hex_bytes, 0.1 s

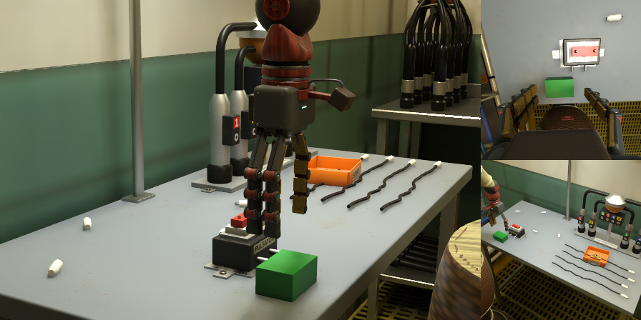R 60 277 904, 0 100 1, 48 -1 88, 102. Base. Camera 1259, 0 22 98, 100 -1 0

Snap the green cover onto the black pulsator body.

7F880388E8008008003A5800800800
